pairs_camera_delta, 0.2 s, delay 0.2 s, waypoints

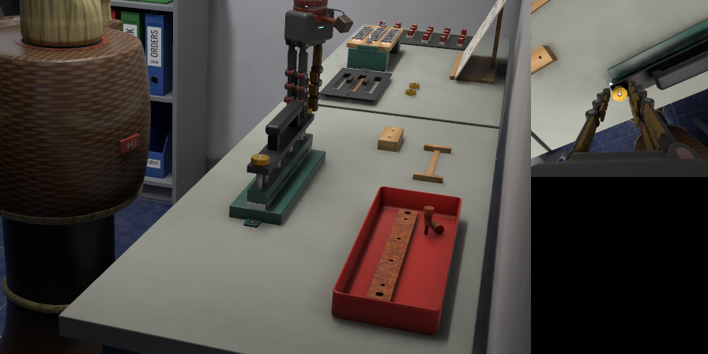R 77 -144 1624, -4 93 36, -65 25 -72, 37. Base. Camera 574, 5 -93 -36

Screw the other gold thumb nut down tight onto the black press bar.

position x=+0 y=+0 z=+0 rotation rx=-0.3 ry=+5.8 rz=+2.5 grip=-16 | base forward=+0 left=-1 turn_left=+0.0
